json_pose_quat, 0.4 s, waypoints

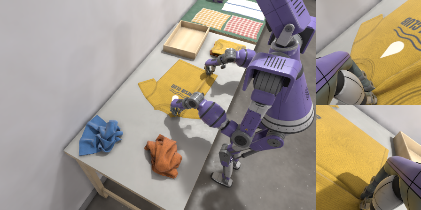R 407 -184 20, 1 0 -100, 100 -2 1, 0, tips 15 36 125, 21 50 126, 5 50 125, -12 47 122. L 418 226 19, 0 0 -100, -100 3 0, 0, tips 16 -37 125, 22 -51 126, 7 -52 126, -13 -47 122. Base. Camera 68 967 1091, 35 -52 -78, -83 -55 0
{"right": {"position": [0.407, -0.184, 0.020], "rotation": [0.003, 0.716, 0.698, 0.001], "gripper": 0.000, "thumb": [0.015, 0.036, 0.125], "index": [0.021, 0.050, 0.126], "middle": [0.005, 0.050, 0.125], "ring": [-0.012, 0.047, 0.122]}, "left": {"position": [0.418, 0.226, 0.019], "rotation": [0.000, -0.698, 0.716, -0.001], "gripper": 0.000, "thumb": [0.016, -0.037, 0.125], "index": [0.022, -0.051, 0.126], "middle": [0.007, -0.052, 0.126], "ring": [-0.013, -0.047, 0.122]}, "base": [0.000, 0.000, 0.000]}

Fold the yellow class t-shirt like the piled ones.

{"right": {"position": [0.411, -0.186, 0.049], "rotation": [0.018, 0.716, 0.698, 0.017], "thumb": [0.022, 0.081, 0.097], "index": [0.018, 0.023, 0.111], "middle": [0.005, 0.037, 0.117]}, "left": {"position": [0.422, 0.228, 0.048], "rotation": [0.016, -0.698, 0.716, -0.016], "thumb": [0.022, -0.085, 0.096], "index": [0.017, -0.022, 0.110], "middle": [0.005, -0.037, 0.117], "ring": [-0.012, -0.047, 0.122]}}
